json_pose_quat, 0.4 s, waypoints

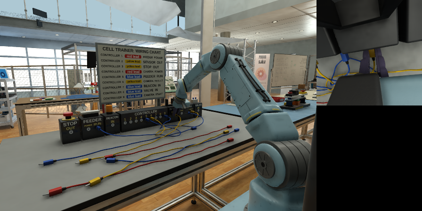R 710 -175 61, 44 0 -90, 0 -100 0, 13. Base. Camera -112 507 293, 81 -56 -17, -57 -82 -1
{"arm": {"position": [0.710, -0.175, 0.061], "rotation": [0.000, 0.975, -0.001, 0.223], "gripper": 0.013}, "base": [0.000, 0.000, 0.000]}

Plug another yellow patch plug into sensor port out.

{"arm": {"rotation": [0.000, 0.975, 0.000, 0.223], "gripper": 0.028}}
